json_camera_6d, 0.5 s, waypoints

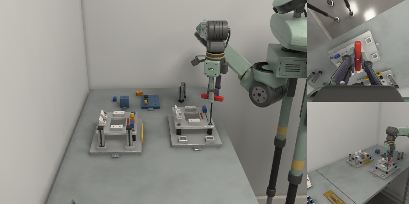R 217 -19 1280, 1 92 40, -42 37 -83, 14. Base. Camera 669, -1 -92 -40
{"arm": {"position": [0.217, -0.019, 1.280], "rotation": [0.905, 0.166, -0.391, -0.425, 0.366, -0.828], "gripper": 0.014}, "base": [0.000, 0.000, 0.000]}

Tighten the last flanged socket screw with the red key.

{"arm": {"position": [0.217, -0.026, 1.276], "rotation": [0.976, -0.094, 0.196, 0.217, 0.397, -0.892], "gripper": 0.000}, "base": [0.000, 0.000, 0.000]}
